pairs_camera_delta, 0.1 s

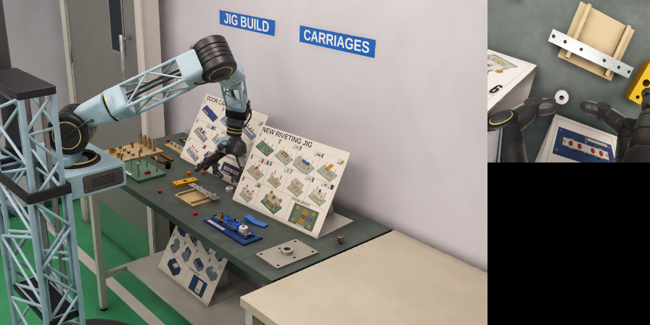R -65 65 2483, -15 97 21, -85 -24 48, 37, tips 0 -31 158, 30 124 157, 0 29 160, -30 125 157. Base. Camera 1011, 0 -93 -36

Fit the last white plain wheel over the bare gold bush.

position x=+12 y=+12 z=-5 rotation rx=+0.5 ry=-3.7 rz=-1.5 thumb thumb_x=+0 thumb_y=+0 thumb_z=+0 index index_x=+0 index_y=+0 index_z=+0 middle middle_x=+0 middle_y=+0 middle_z=+0 ring ring_x=+0 ring_y=+0 ring_z=+0 | base forward=+0 left=+0 turn_left=+0.0
